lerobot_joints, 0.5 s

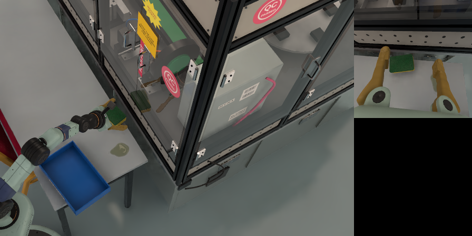R joints 32 52 67 -23 11 -131, 520 -308 137, 61 -47 -64, -76 -58 -30, 100. Torso joints 622. Camera -408 -504 1963, 47 -2 -88, 16 -98 10
{"j1.pos": 32.0, "j2.pos": 52.2, "j3.pos": 67.1, "j4.pos": -23.1, "j5.pos": 11.3, "j6.pos": -131.1, "grip.pos": 100, "t1.pos": 622.2}

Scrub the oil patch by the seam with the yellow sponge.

{"j1.pos": 26.2, "j2.pos": 59.2, "j3.pos": 63.3, "j4.pos": -33.7, "j5.pos": 13.3, "j6.pos": -136.8, "grip.pos": 100, "t1.pos": 622.2}
